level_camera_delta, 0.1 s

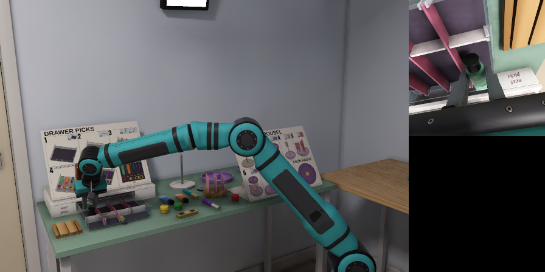R -456 556 1433, -22 89 39, -87 0 -49, 27. Base. Camera 618, 0 20 98, 100 2 0

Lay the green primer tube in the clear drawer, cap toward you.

R501526500500500500496 B500500500
